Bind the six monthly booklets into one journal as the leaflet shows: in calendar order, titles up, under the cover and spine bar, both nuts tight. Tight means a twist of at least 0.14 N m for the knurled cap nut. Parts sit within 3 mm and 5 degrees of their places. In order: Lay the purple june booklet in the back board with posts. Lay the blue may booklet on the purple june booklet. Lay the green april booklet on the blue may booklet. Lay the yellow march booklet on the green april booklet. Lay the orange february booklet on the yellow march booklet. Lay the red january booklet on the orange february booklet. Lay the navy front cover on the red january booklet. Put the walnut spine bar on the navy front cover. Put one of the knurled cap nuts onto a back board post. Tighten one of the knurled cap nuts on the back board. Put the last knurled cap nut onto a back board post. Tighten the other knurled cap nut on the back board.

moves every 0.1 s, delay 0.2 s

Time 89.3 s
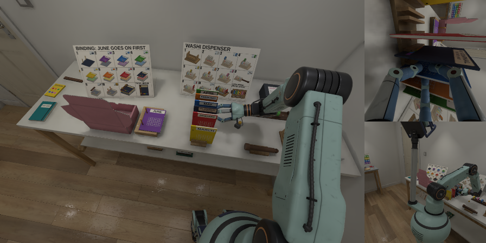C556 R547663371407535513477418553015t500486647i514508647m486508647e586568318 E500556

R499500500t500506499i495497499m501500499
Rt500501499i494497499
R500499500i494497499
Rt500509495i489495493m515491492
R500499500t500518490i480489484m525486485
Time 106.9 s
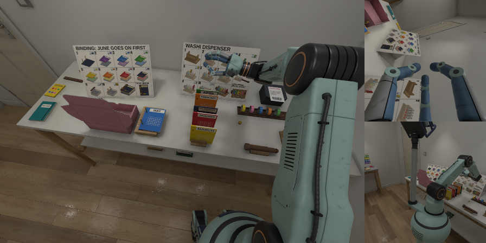C556 R535606401406499535524428565023t500481646i517510647m483510647e574551313 E500556

R537540492505495487500
R534545490504494487500
R527548488503494488500
R521550486502494489500
R513553484502493490500
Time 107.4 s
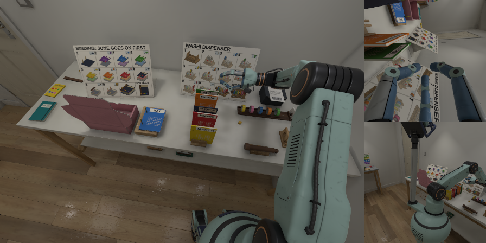C556 R556629397405519525499418558023t500481646i517510647m483510647e587564316 E500556

R506551483501493491500
R501541486501494493500
R498526491500496495500
R498513496500498497500
R499504499
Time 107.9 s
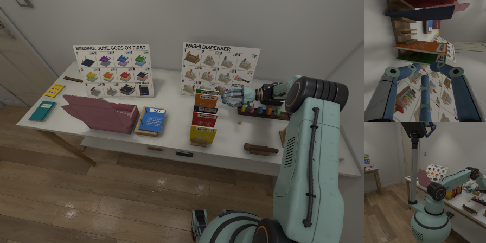C556 R561654388407533515480418554023t500481646i517510647m483510647e591577319 E500556

hold
hold
hold
R490503502
R481507504500500499500
R478509504
